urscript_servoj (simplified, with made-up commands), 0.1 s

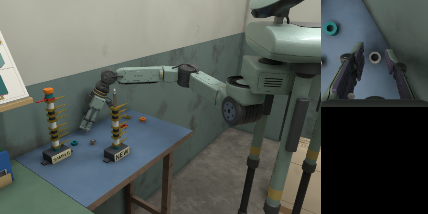R joints 64 95 -91 82 -80 61 168, 875 -170 45, 43 23 -87, 48 -88 0, 38. Torso joints 591. Base. Camera 459 923 608, 6 -92 -39, -100 -8 3
servoj([1.1091, 1.6507, -1.5840, 1.4268, -1.3921, 1.0713, 2.9379])
rq_move(174)
set_torso([0.591])
set_base([0.000, 0.000, 0.0000])

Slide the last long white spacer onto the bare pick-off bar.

servoj([1.1112, 1.6391, -1.5953, 1.4302, -1.4019, 1.0574, 2.9373])
